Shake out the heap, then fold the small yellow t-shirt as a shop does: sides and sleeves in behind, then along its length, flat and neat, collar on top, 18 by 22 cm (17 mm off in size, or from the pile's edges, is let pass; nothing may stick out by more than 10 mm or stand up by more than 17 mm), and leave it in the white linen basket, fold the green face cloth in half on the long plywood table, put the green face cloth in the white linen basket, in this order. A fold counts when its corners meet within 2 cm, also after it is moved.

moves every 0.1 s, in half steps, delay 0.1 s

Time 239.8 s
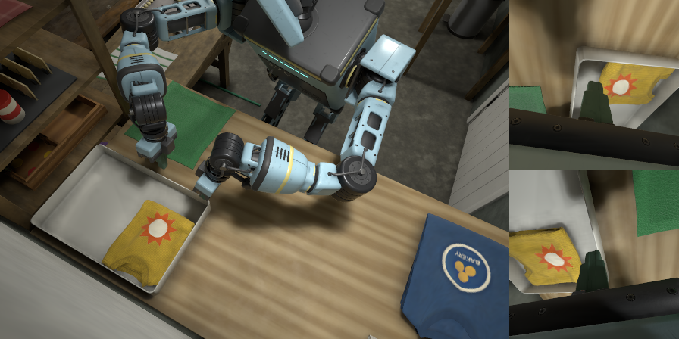C562 R440716368498598481547517586000e424669453 L473715345468594491454476415000e565681343

R517504525504530496508 L497504514500530498508
R522506533504536496500 L495506520500534496500
R524506537506534496500 L493506524500534496500
R526508541506534494503 L493506524500534496503
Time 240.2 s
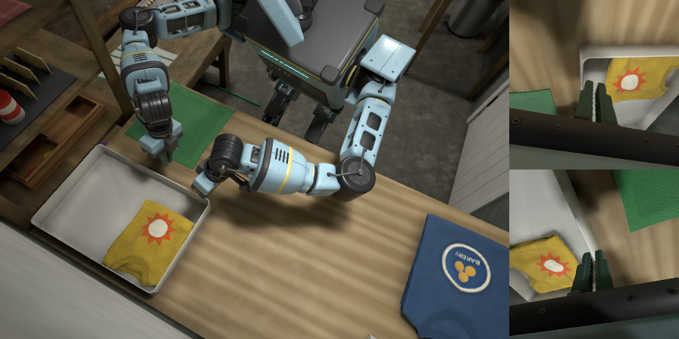C562 R443717372497599483562515577006e423669455 L472716348468595496440476424006e565681343

R530508543504534494505e489498521 L493506526500534496505
R532508545504534494500e491492518 L493506526498534496500
R530506547506536494500 L493506528498534496500
R530508547506536494500 L493506528500534496500
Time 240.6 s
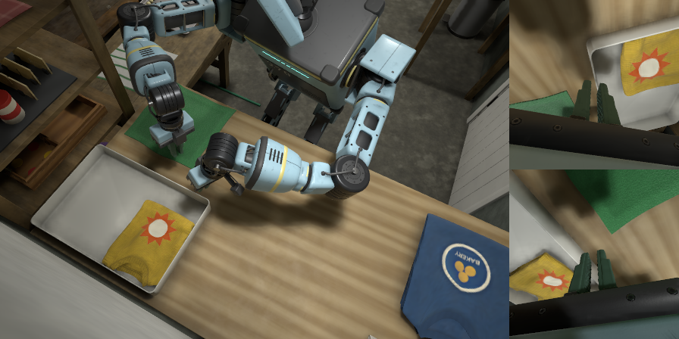C562 R450718381497599487580510560011e421668459 L471717353471596503422478442011e562682344

R530508545506534494505 L493506526500534496505
R530508543506534494500 L493506524500534496500
R530508543504534494500 L493506526498534496500
R528508543504534496500 L493506526494532498500
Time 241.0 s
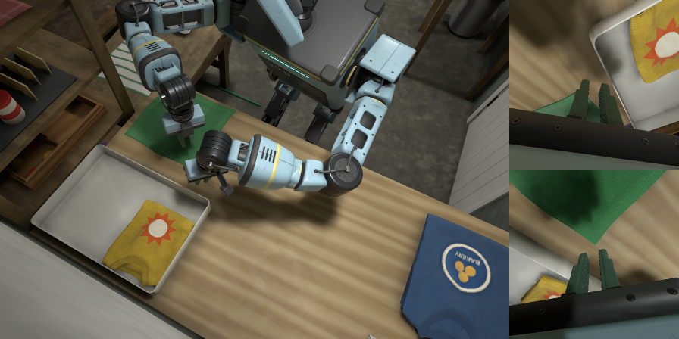C562 R456720391499600491593504537016e419669462 L469719359475596510409480464016e558683346

R528508541504532498504 L493506526490530498504
R530506541504530498500 L493508526488528499500e484490509
R530506543504530498500 L493508526488528501500
R530508543504530498500 L491506526488528501500
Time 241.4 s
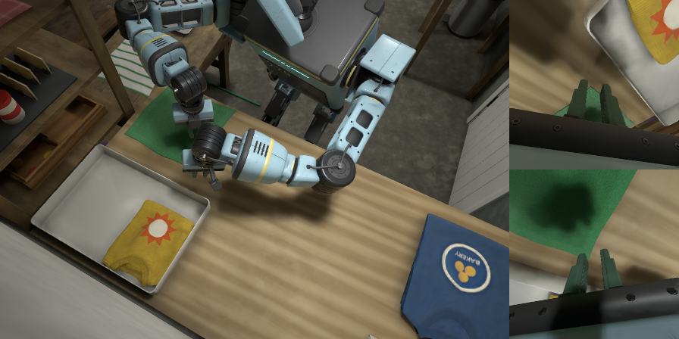C562 R463721399499600493599502514020e418669465 L468720364479597509403480487020e554682348

R530508543504530498504e498494506 L493508526488528499504
R530506543504530500500 L493506526488528499500
R530506541502530500500 L493506526488528501500
R528506539502528498500 L493508524488528501500
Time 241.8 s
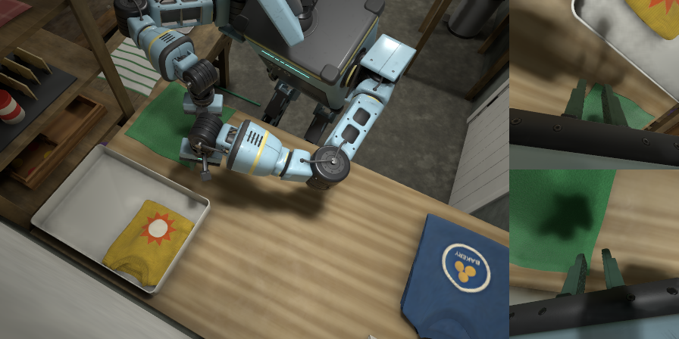C562 R469723409499600496600501491024e417668467 L466722370481598504402481510024e551681350

R526506537504530498504 L493508524488528499504
R524506535504530498500 L493506522488528499500
R523506531504530498500 L495506518488528501500
R521504527504530498500 L495506516488528501500
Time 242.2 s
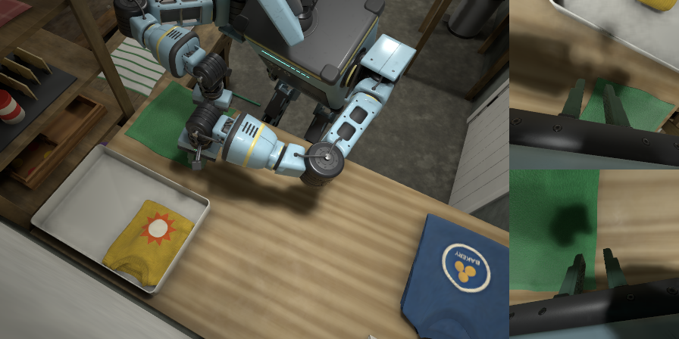C562 R475724416499600498595500470028e417668467 L465723375482598499407483532028e547681353

R517504523504528500500 L497504514488526501500
R509502514502516500500 L498502510492516500500
R502500506500506500503 L498500502498506500503
hold
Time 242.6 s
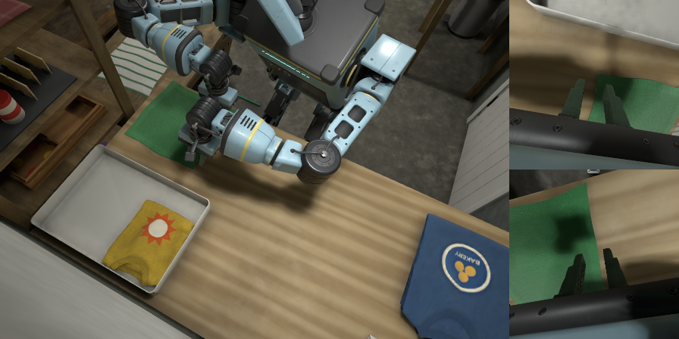C562 R479725421500600500588500453028e417668467 L464724378481598494414486549028e546680354

L500500500
hold
hold
hold
